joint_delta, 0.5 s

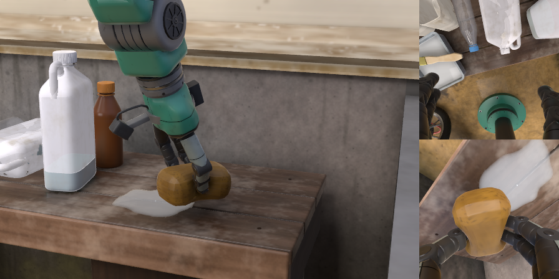R joints 15 29 -11 11 -3 9 -55, 881 -211 578, 40 1 -91, 40 90 18, 33, tips 0 -28 146, 12 22 147, -12 21 147. L joints -1 19 -2 16 2 19 93, 726 178 764, 0 0 -100, 0 -100 0, 126, tips 0 75 145, 12 -74 147, -12 -74 147. Camera 253 -705 855, 77 57 -27, 60 -80 1

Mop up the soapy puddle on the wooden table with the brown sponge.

R495519496482482506481485t500504499i500497499m500498499
